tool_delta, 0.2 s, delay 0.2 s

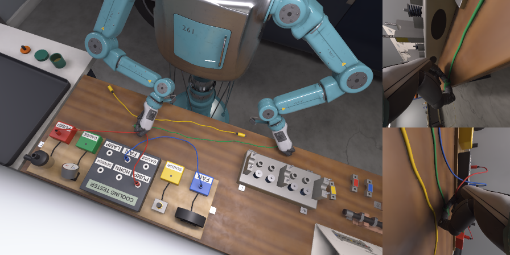R -195 925 402, -67 74 5, -6 2 -100, 2, tips 18 35 105, 18 61 107, 6 43 71. L 446 925 327, 66 74 11, -16 0 99, 4, tips 18 -31 107, 19 -56 108, 6 -43 72. Base. Camera 927, 4 92 40, 100 -4 0

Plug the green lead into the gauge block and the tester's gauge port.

R502500499500500499498t501509495i502491495m500500495 L501499501500500500496t500492494i502511494m500500496 B500500500
